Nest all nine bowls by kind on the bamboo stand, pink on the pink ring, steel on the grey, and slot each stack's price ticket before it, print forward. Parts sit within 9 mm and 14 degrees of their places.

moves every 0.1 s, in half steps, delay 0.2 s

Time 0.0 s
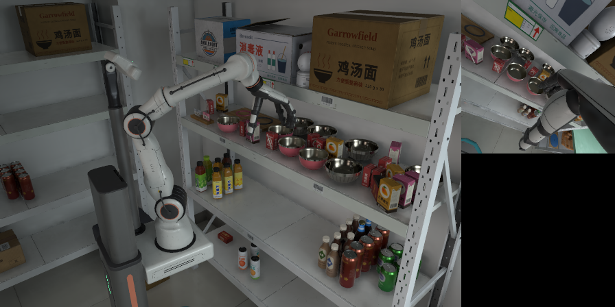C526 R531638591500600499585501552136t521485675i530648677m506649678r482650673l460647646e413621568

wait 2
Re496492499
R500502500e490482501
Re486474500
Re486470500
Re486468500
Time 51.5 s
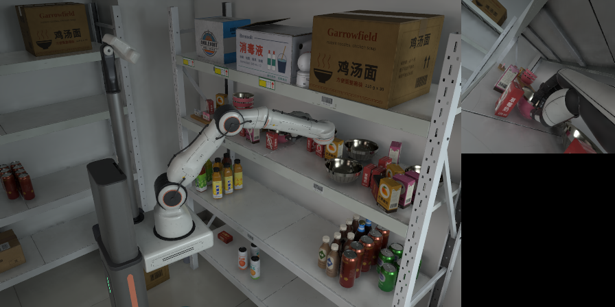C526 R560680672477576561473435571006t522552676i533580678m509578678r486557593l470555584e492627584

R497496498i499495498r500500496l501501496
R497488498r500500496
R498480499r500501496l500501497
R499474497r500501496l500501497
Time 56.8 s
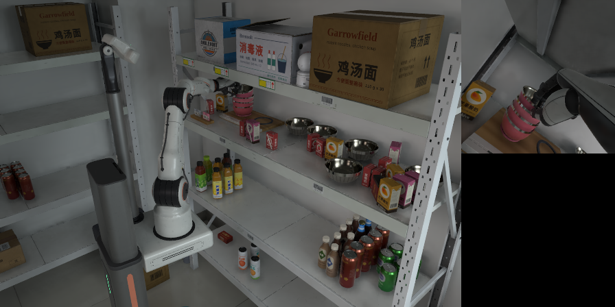C526 R500656767546574549549433556003t521553676i534579678m509578678r486560579l469559572e441616612

Rt500507498i499498499m500496499
Rt500502500i500499500m500499500
Rt500499500i500501500m500501500
Rt500499500i500501500m500501499
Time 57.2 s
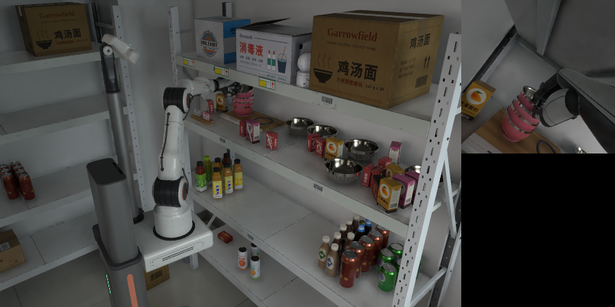C526 R500656767546574549549433556004t521553676i534579678m509578678r485561580l469559572e441616612

Rt500498500i500502500m500502499
Rt500498500i500502500
Rt500493500i500506500m500507500r500499502l500499502
Rt500487500i500513500m499514500l501498505
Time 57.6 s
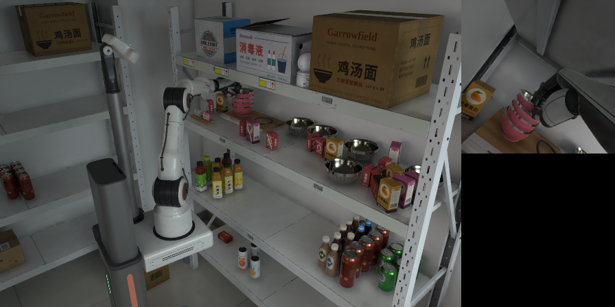C526 R500656767546574549549433556009t521551676i534582678m509581678r485561580l469559572e441616612

Rt500489500i500513500m499516499r500497509l501497508
Rt500494500i500509499m500508499r500498506l501499506
Ri500502500m500501500l501499503
Ri500499500m500497500r500500503l501500502
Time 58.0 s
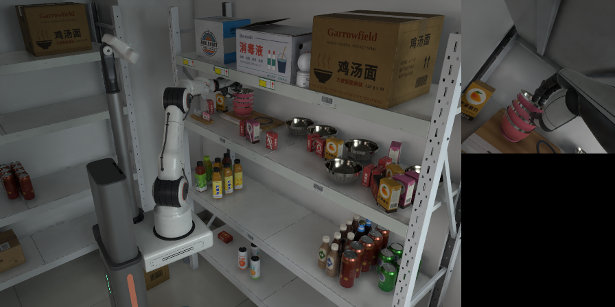C526 R499656767546574549549433556035t521539676i534595678m508596677r486558586l469556578e441616611

Rl501500502
Ri500498500m500499500r500500503l500500502
Rr500500503l500500503
Rr500500503
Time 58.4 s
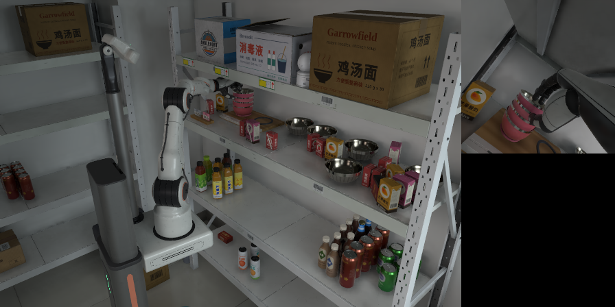C526 R499656767546574549549433556035t521539676i534595678m509595677r486558590l470556581e441616611

R501496496501500498500r500500503l501500502
R499484494505500496500
R497472493510500492500
R496468488511500491500
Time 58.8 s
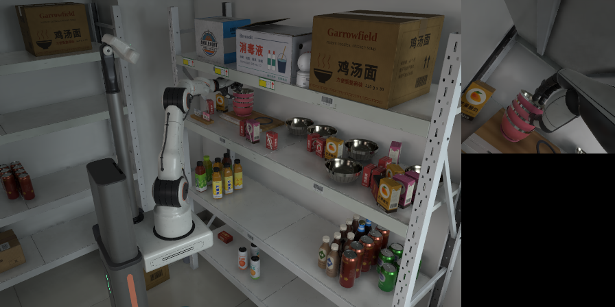C526 R500655767547573549548432555034t521539676i534594678m509595677r486557593l469556584e441615611

R499472483511500491500
R511480469509500494500
R520488451508498496500
R530496433
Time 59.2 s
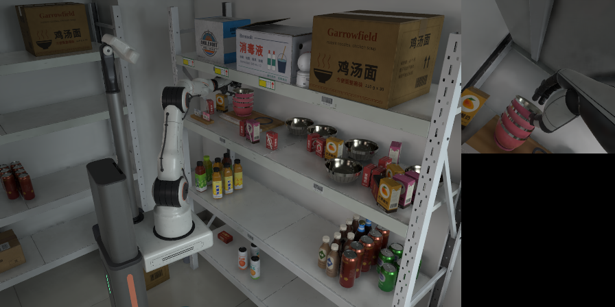C526 R500649765551566555543425550034t521539676i534594678m509595677r486558594l470556585e440613607

R536500421504500498500
R544502409504500498500
R545504403503500499500
R549504398502502501500
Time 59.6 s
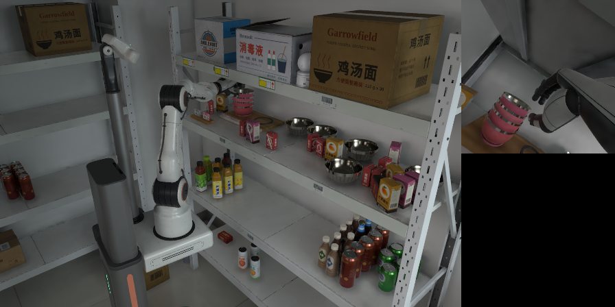C526 R507648751552562558541422547034t521539676i534594678m509595677r486558594l470556585e440608594

R549504398502504501500
R548504400
R549504398500504500500
R548502400500504500500
